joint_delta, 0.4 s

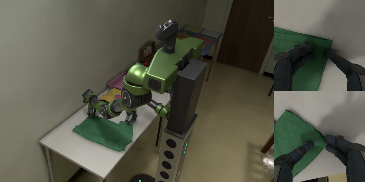R joints 12 -22 117 40 -94 94, 326 -201 18, -2 1 -100, -22 -97 -1, 25, tips 0 -21 146, 12 20 147, -12 21 147. L joints -26 37 44 32 -62 116, 620 -95 18, -1 7 -100, 17 -98 -7, 27, tips 0 23 145, 12 -21 147, -12 -21 147. Torso joints 650. Base. Camera -393 1144 1328, 38 -74 -55, -86 -50 8

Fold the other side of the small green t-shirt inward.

R498500497496503500484t500508500i500492500m500492500 L500502491499503498486t500494500i500508500m500508500 B500500500
